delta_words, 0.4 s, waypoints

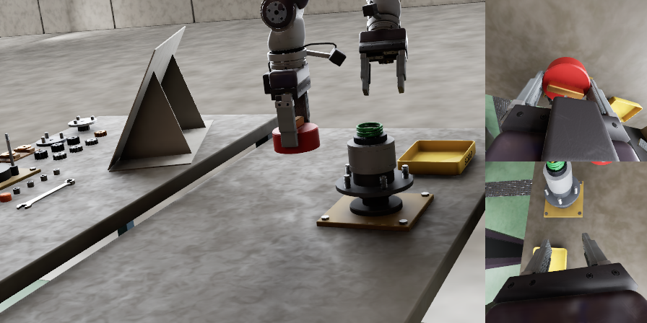R 248 333 1631, -17 77 -62, -96 0 27, 60. L 54 358 1425, 0 100 0, 32 0 95, 83. Base. Camera 520, -3 27 96, 99 12 0

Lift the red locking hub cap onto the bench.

R right 0 tipaway 0 L left 25 down 87 away 4 tipleft 1 close 11 B500500500
